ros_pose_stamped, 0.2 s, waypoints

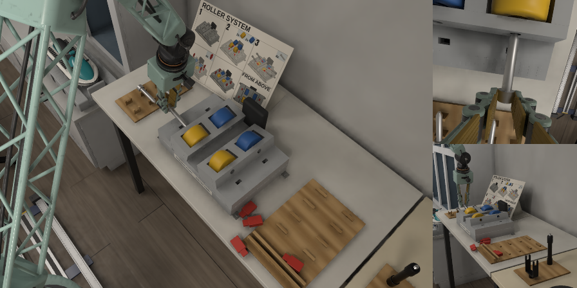R 671 372 130, 0 20 -98, -100 -1 0, 24. Camera 230 -343 1092, 39 41 -82, 75 -66 2
pose: {position: {x: 0.6706, y: 0.3723, z: 0.1301}, orientation: {x: -0.707, y: 0.700, z: 0.073, w: 0.073}}
gripper: {position: 0.0239}

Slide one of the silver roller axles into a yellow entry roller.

pose: {position: {x: 0.6705, y: 0.3539, z: 0.1271}, orientation: {x: -0.707, y: 0.700, z: 0.072, w: 0.072}}
gripper: {position: 0.0139}
